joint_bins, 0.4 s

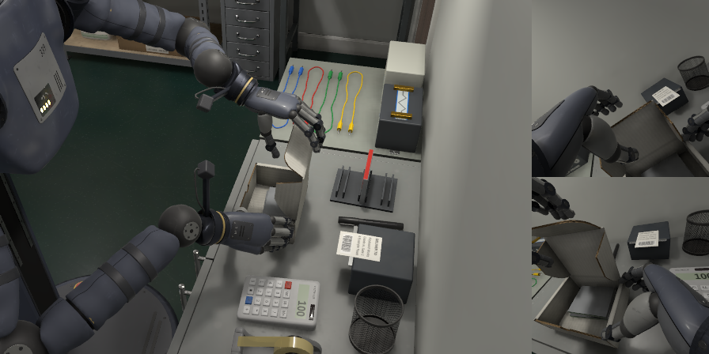R joints 24 37 -50 114 21 -43 90, 508 -26 70, 11 76 -64, 99 -16 -3, 83, tips 15 -2 125, 21 95 125, 4 96 125, -13 97 122, -27 96 107. L joints 50 35 -60 121 12 -72 61, 562 57 188, 40 -17 -90, -88 18 -43, 75, tips 15 -2 125, 21 -92 126, 4 -92 125, -12 -93 122, -28 -93 107. Torso joints 699. Camera 592 -794 883, -8 74 -67, 99 10 0

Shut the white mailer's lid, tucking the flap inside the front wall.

128 128 128 128 128 128 128 222 128 127 128 128 128 128 128 128 128 128 128 128 128 128 128 152 113 125 98 183 95 106 199 128 128 128 128 128 128 128 128 128 128 128 128 128 127 127 127
